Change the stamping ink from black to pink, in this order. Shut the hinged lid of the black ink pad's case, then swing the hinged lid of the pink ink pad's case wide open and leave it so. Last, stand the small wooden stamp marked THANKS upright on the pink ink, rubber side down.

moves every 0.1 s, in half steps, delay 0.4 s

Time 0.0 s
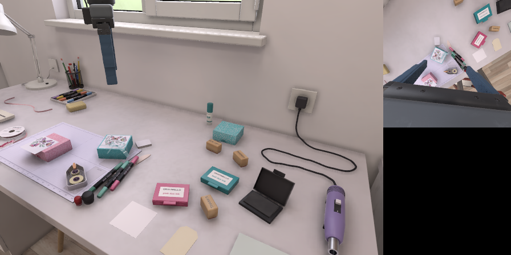C528 R445547411500600500528500404128e406462314

hold
R520504495500504500500
R549510486500510500500
R578516479500518500500
R591518474500522500500
R600522472500526500500
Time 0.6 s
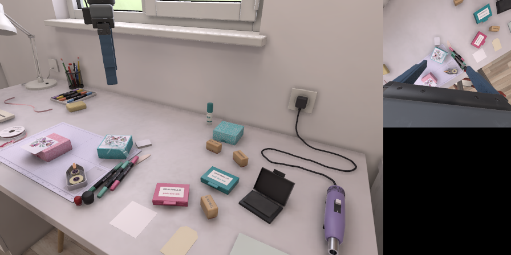C528 R445547411500600500528500404128e406462314

R600522472500528498460
R598522474499528498460
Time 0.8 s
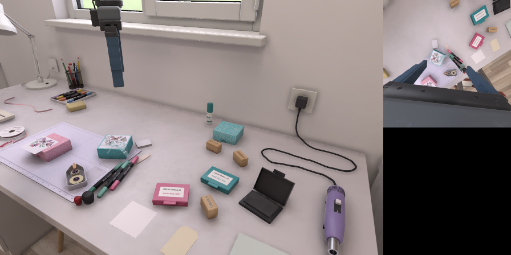C528 R452548409500600500523500403128e407462314

R600522474499530498460
R600524474500530498460
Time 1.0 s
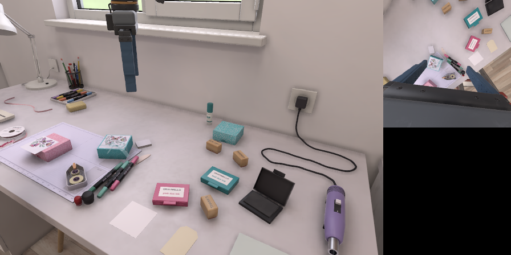C528 R463551406499600500515500401128e410463316

R598522474500530498460
R598524474500532498460
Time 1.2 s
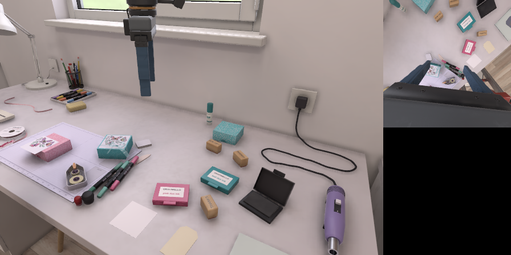C528 R473553403499600500504500400097e414464317

R600526472500532498472
R600528472499532498500
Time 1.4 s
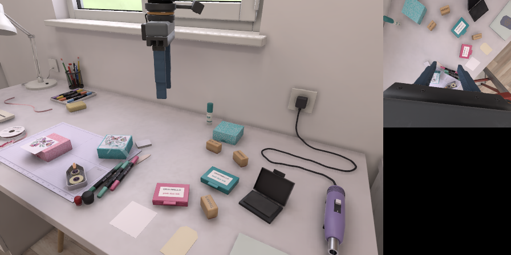C528 R481555401499600500495500400068e418465319

R596530473498532500500
R595532475500530498500
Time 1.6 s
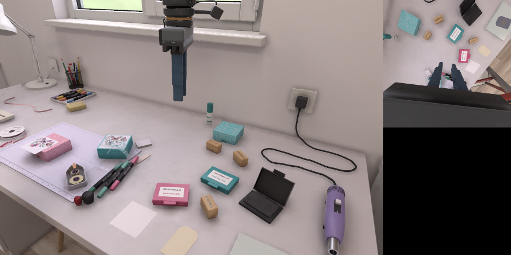C528 R495558398499600500481500402019e423467321

R595532475500530498500
R595534475500530498500
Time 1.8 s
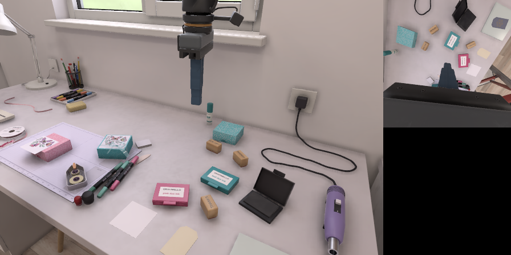C528 R506561395499600500469500405000e429469323

R595538475500528498500
R593542474500526498500
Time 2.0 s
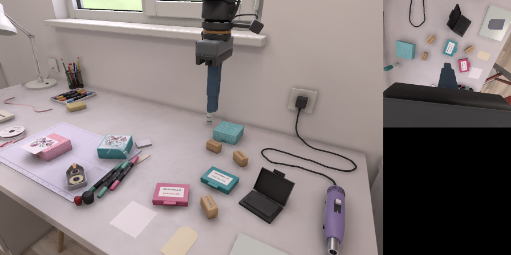C528 R516564392499600500458499409000e436472325

R591546476499524498500
R589550475499520498500
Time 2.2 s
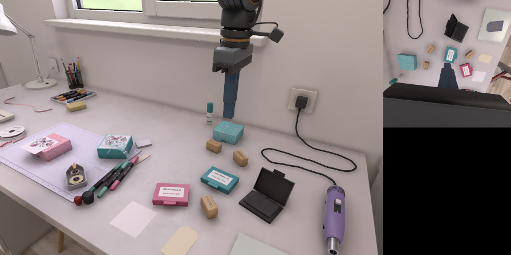C528 R526568390499600500448500414000e442476327

R584556478500514498500
R573556480500508498500
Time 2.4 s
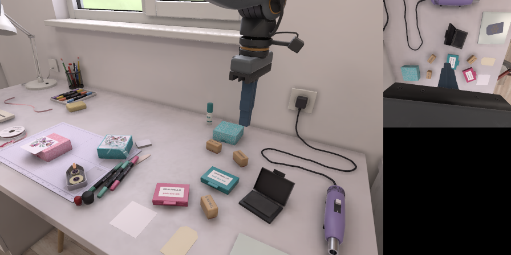C528 R536572387499600500440500420000e449480328

R555550485
R533532492
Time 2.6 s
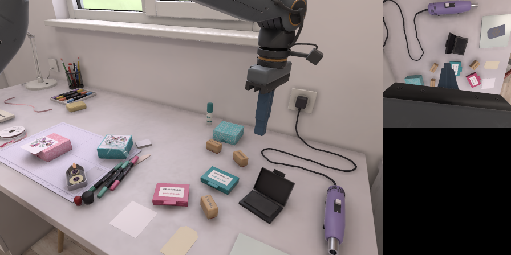C528 R546577384499600500433499426000e457486329

R513514497
hold
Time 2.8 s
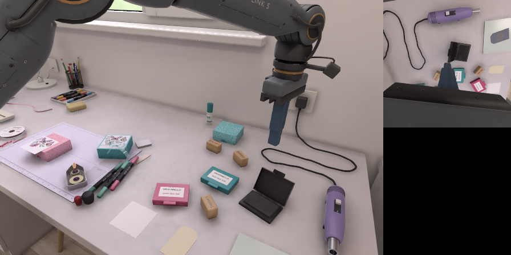C528 R555583382499600500429499429000e464492330

hold
R500504500
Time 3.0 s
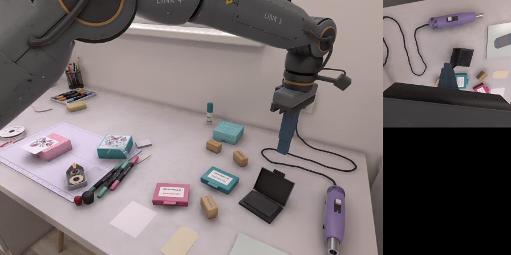C528 R560588380499600500429499430000e469497331

R507528506
R514554510500498500500
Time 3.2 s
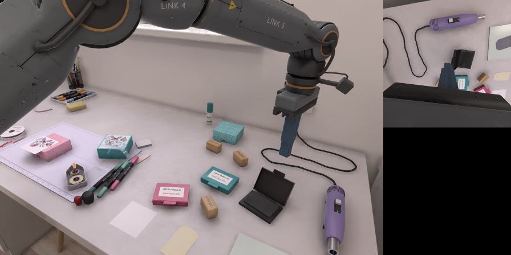C528 R561589380500600500429500429000e470499331

R513570507
R506568500500498500500
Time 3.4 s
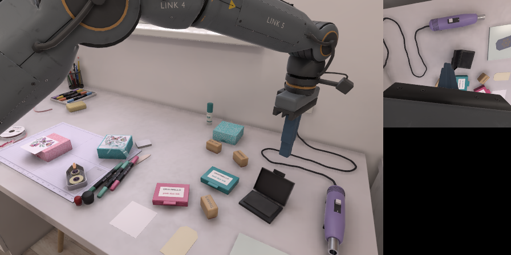C528 R561589380500600500429500429000e470499331

R494552490
R486526484
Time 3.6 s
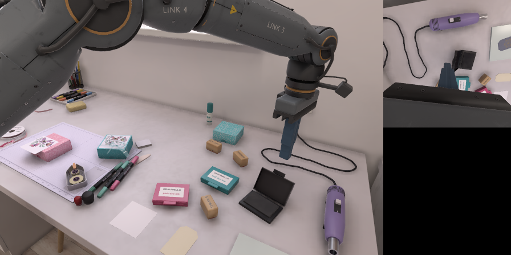C528 R562593381500600500429500429000e471500331

R480500480
R479488478
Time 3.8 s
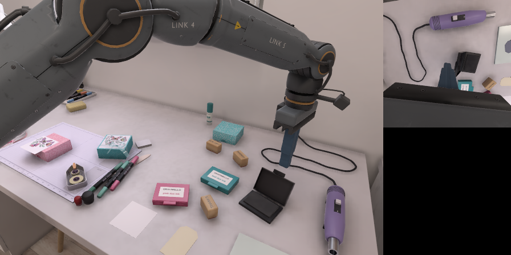C528 R563601382500600500430500429000e473503333

R477478476
R475478475
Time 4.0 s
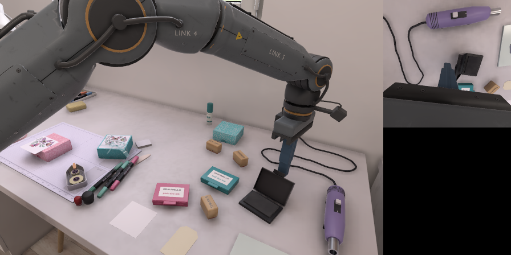C528 R562605380500600500430500428000e474505333

R472482472
R470488472
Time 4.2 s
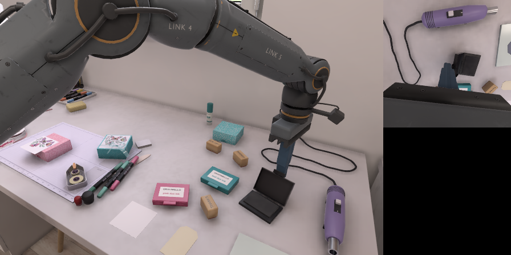C528 R560605378500600500430500428000e472502332

R469498467
R466508464
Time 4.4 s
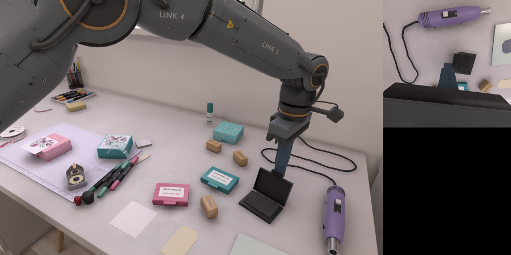C528 R558603376500600500430500428000e470498330

R464518464
R465526466
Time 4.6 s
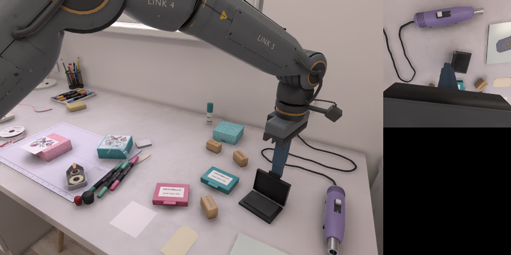C528 R555601372500600500430500428000e467494328

R471534470
R477536478
